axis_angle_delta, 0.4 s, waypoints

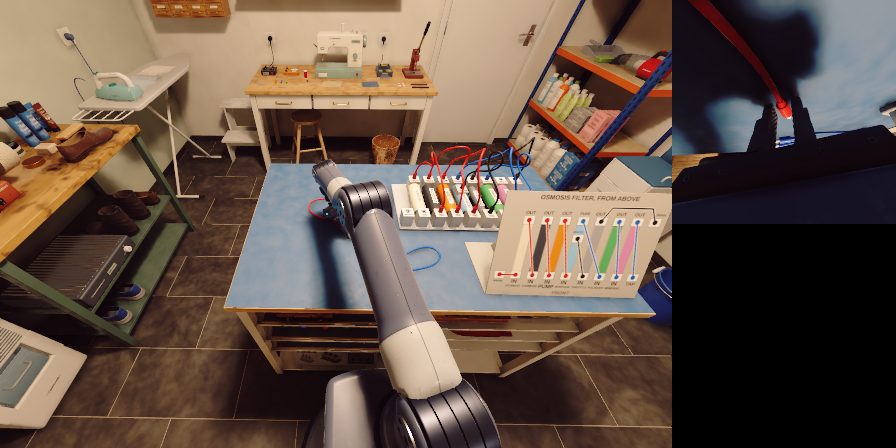R 597 111 17, -41 -40 -82, 70 -71 -1, 20. Base. Camera 21 156 692, 68 1 -74, 2 -100 0

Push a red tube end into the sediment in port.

position: 0.0 0.0 0.0; rotation: 0.46 -0.63 0.62 0.1; gripper: 0.0
base: 0.0 0.0 0.0
